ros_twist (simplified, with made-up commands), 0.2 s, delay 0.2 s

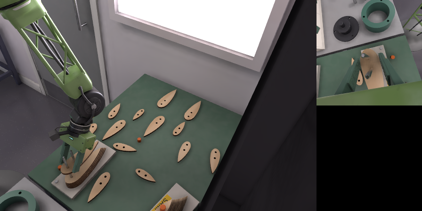R 599 -178 109, -33 -41 -85, -78 63 0, 50. Camera 816 -636 827, 11 71 -70, 99 -11 4

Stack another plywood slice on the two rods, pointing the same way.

twist: {linear: {x: 0.004, y: 0.003, z: -0.044}, angular: {x: -0.53, y: 0.42, z: 0.00}}
gripper: {position: 0.046}
